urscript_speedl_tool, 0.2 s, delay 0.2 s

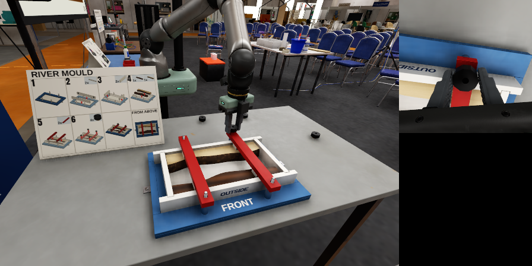R 129 342 582, 0 100 0, 87 0 50, 34. Base. Camera 437, 1 53 85, 100 -3 0

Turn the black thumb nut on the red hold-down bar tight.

speedl(in_tool([0.000, 0.003, 0.002, 0.00, 0.01, -2.25]), a=5)
rq_move(134)
set_base([0.000, 0.000, 0.00])
